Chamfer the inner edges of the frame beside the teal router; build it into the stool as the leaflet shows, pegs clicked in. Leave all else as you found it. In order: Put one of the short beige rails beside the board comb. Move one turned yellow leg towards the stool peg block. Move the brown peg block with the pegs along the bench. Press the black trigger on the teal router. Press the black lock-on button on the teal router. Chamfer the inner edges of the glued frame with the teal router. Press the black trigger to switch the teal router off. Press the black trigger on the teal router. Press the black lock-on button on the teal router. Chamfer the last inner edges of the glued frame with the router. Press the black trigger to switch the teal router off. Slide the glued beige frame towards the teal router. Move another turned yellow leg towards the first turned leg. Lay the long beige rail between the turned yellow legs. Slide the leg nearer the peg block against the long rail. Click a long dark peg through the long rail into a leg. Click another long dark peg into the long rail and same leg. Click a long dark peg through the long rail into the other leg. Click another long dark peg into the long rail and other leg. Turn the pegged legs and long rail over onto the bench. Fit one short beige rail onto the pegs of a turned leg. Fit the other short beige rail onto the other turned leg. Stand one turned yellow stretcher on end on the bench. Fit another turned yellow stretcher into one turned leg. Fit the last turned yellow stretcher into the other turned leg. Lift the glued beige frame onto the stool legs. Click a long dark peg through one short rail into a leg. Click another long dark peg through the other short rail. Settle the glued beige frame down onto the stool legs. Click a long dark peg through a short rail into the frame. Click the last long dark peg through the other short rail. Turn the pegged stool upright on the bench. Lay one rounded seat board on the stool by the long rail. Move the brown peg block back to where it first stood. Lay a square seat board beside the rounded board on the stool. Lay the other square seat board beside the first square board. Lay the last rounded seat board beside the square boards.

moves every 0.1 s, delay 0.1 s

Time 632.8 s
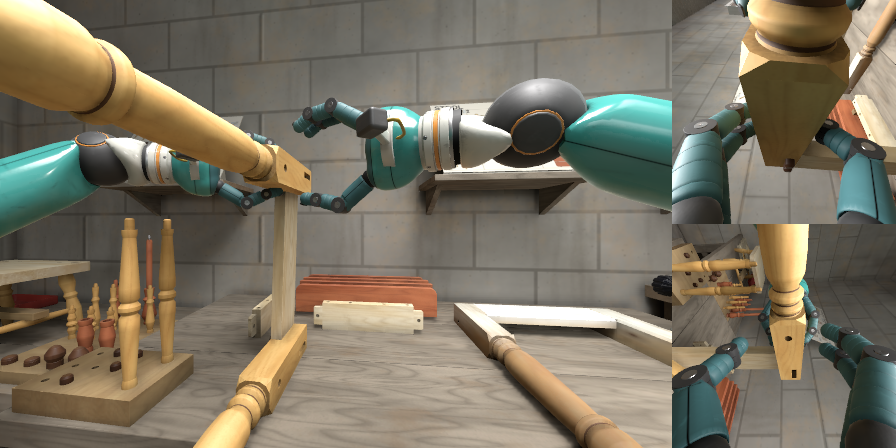C500 R494477332413499550501400500078t500452646i512546647m488546647e609503275 L475476356594500535499600501045t500533645i512470646m488470647e391517280 E508500

R499500500
R493499504501500501500
R486499508501501503500
R481498512501501504500
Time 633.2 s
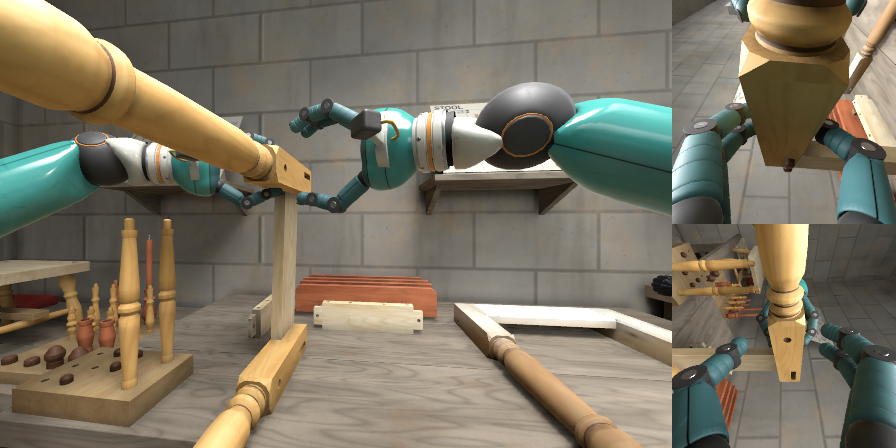C500 R492476334413498550502400499078t500452646i512546647m488546647e607503276 L475476356594500535499600500045t500533645i512470646m488470647e391517280 E508500

R479498513501501504500
R482498511501501502500
R486499508
R488498507
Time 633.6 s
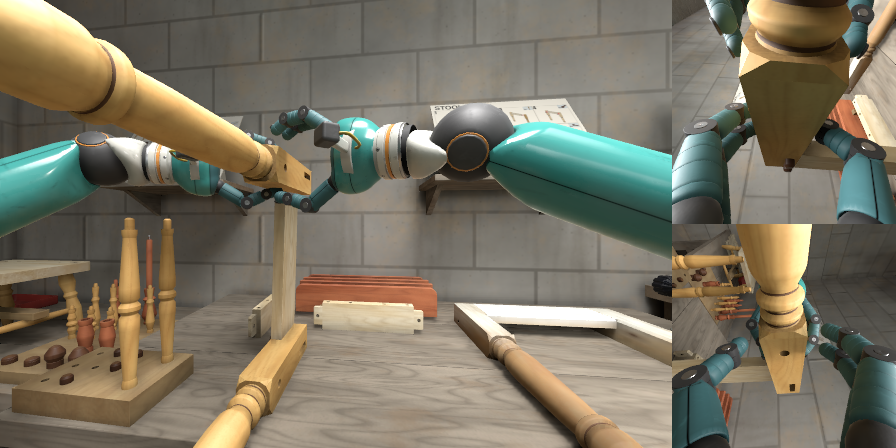C500 R484475339414494551506400498078t500452646i512546647m488546647e597509280 L475476356594500535499600500045t500533645i512470646m488470647e391517280 E508500

R488498507
R490499505
R493500503
R497499502
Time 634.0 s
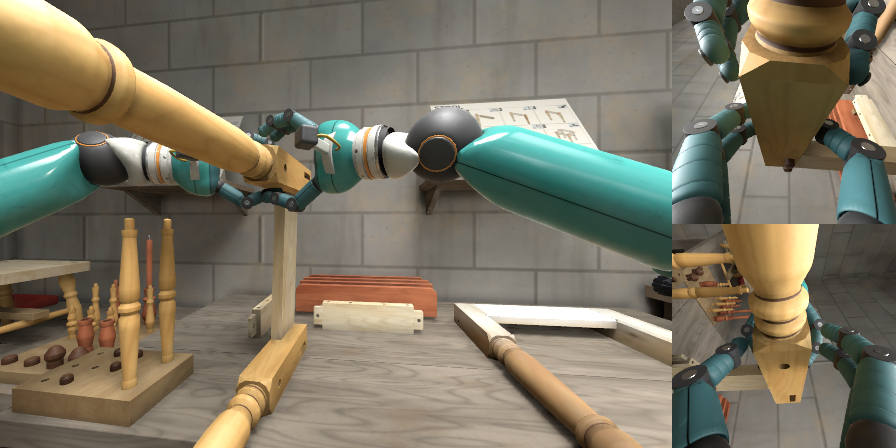C500 R479475342414494551506400498078t500452646i512546647m488546647e592508283 L475476356594500535499600500045t500533645i512470646m488470647e391517280 E508500

hold
hold
R500500499
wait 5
Rt500505500i500496500m500496500
hold
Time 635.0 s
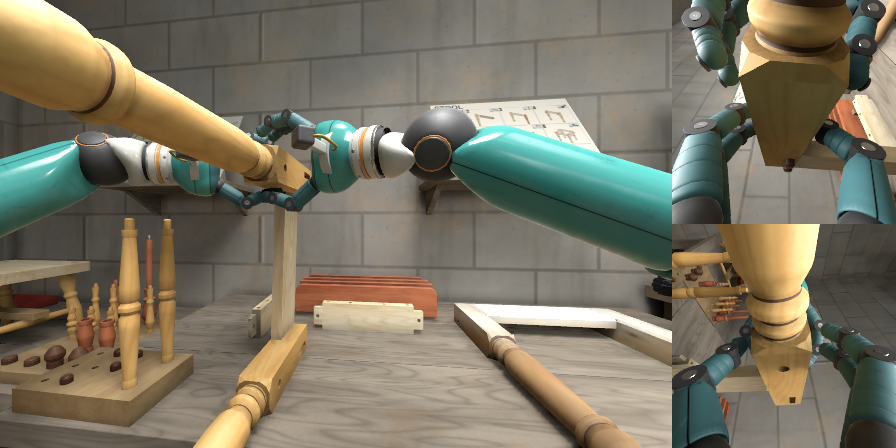C500 R478475342414494551506400498077t500452646i512546647m488546647e591508284 L475476356594500535499600500045t500533645i512470646m488470647e391517280 E508500

Ri500496500m500496500
R501499499t500504500i500495500m500495500
Rt500504500i500495500m500495500
Rt500504500i500495500m500495500
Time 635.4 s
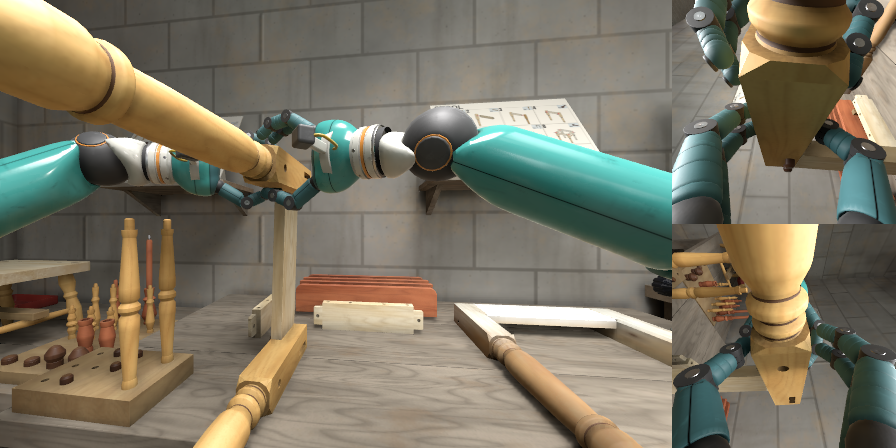C500 R479475342414494551506400498067t500458646i512541647m488541647e591508284 L475476356594500535499600500045t500533645i512470646m488470647e391517280 E508500

R500500500t500505500i500495500m500495500
Rt500505500i500495500m500495500
Rt500505500i500495500m500495500
Rt500505500i500495500m500495500
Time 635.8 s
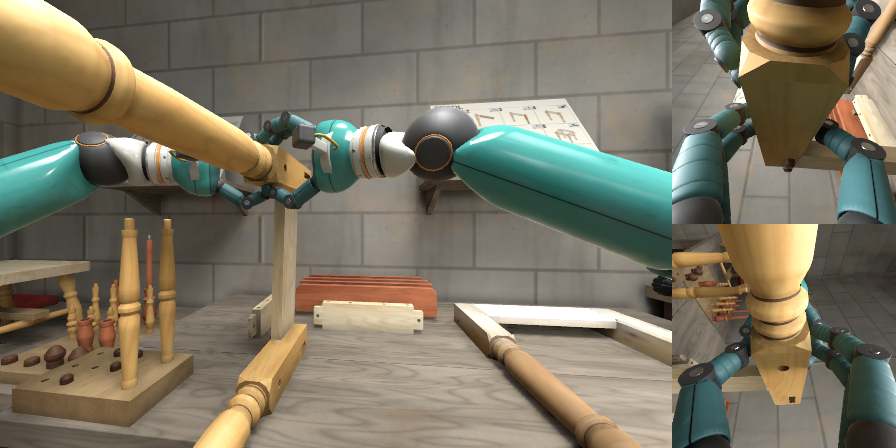C500 R479475342414494551506400498056t500463646i512536647m488535647e591508284 L475476356594500535499600500045t500533645i512470646m488470647e391517280 E508500

Rt500500499i500495500m500495500
Rt500499500i500494500m500494500
Ri500494500m500494500
Ri500498500m500499500
Rt500513498i500492498m500492498
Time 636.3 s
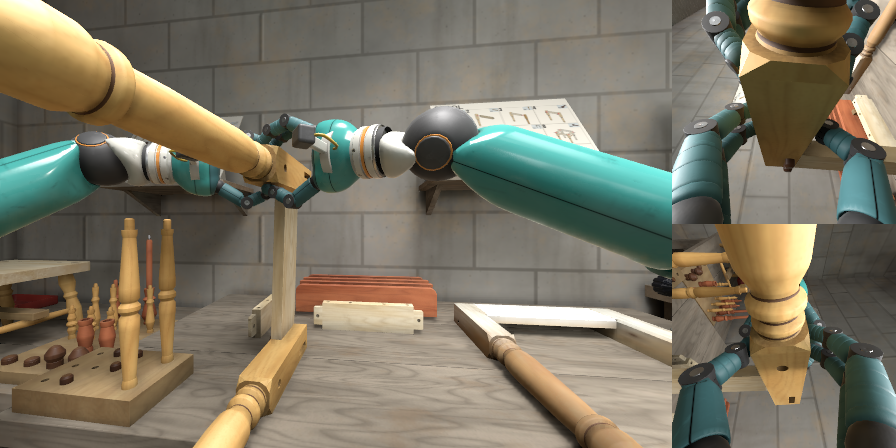C500 R479475342414494551506400498049t500463646i512529647m488529647e591508284 L475476356594500535499600501045t500533645i512471646m488470647e391517280 E508500

Rt500526493i500484495m500484495
Rt500534488i500476492m500476492
Rt500532489
Rt500532489i500475492m500475492
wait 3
L500500500500500500500t500483496i500512498m500513497
Lt500500501i500501500m500501500
Lt500501500i500499500m500499500
